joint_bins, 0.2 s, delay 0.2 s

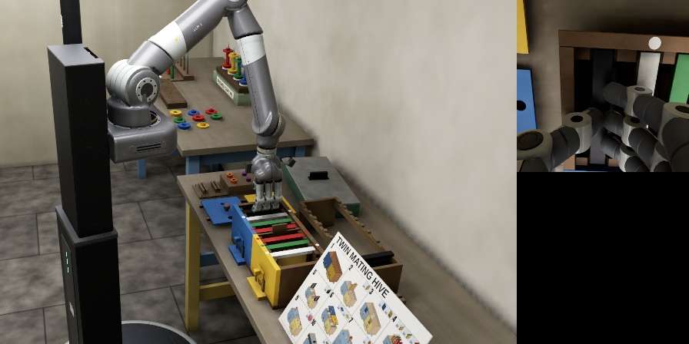R joints -15 51 -34 127 68 31 10, 438 -120 151, 0 0 -100, -17 -99 0, 0, tips 0 -11 176, 30 9 178, 0 9 178, -30 9 178. Torso joints 931. Base. Camera -470 -1529 1083, 48 76 -44, 86 -50 6

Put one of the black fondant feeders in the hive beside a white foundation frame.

128 128 128 128 128 128 128 19 128 114 132 128 136 130 128 137 129 128 138 129 128 128 128 128
